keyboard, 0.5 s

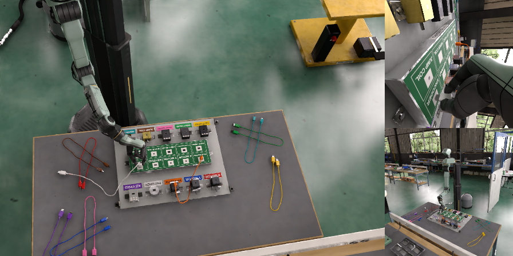R -118 1884 825, 19 66 -72, 98 -9 18, 3, tips 19 41 148, 22 72 150, 9 54 76, -14 52 67. Base. Camera 2754, 7 87 48, 100 -8 0

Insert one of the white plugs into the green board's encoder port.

> a1 f3 s1 e2 x3 thumb 1 1 1 index 0 -2 0
